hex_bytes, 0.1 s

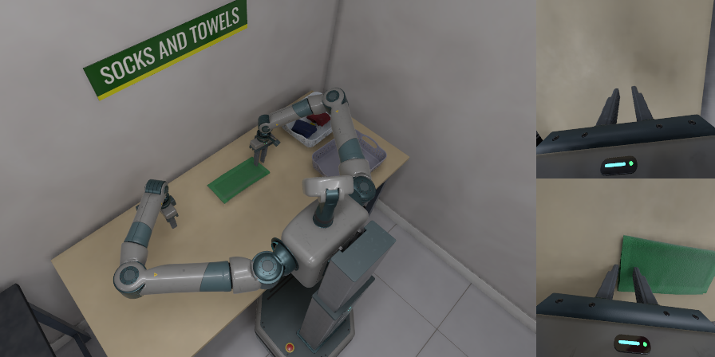R -28 1450 1133, -12 99 -11, -75 -16 -65, 34. L -400 1346 714, 0 100 0, -65 0 76, 28. Base. Camera 1487, 1 82 58, 100 -1 0

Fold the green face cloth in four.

801800831800800800BBF800800800800800800C70800800800
